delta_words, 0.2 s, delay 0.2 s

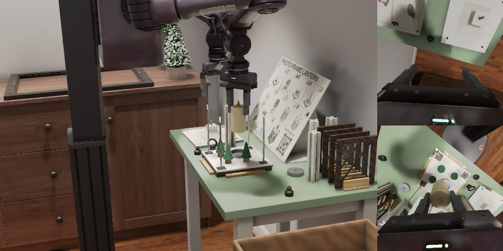R 137 495 1656, 0 100 -1, -79 0 62, 46. L 93 546 2089, 0 100 0, -90 0 -43, 110. Base. Camera 682, -1 31 95, 100 4 0

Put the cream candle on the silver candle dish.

R right 5 down 65 away 32 ccw 2 close 10 L right 0 B500500500
